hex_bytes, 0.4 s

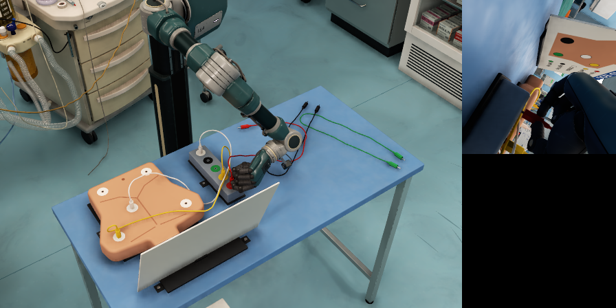R -16 1269 1209, -96 28 1, 2 10 -99, 1, tips 17 35 107, 18 58 108, 7 45 64, -10 42 57, -21 42 52. Base. Camera 1340, -1 69 72, 100 1 0

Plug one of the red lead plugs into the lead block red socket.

82C80B821800800800FFF80480E7F38047F37F380080D7F280080B7F37FB7FF7F3800800800
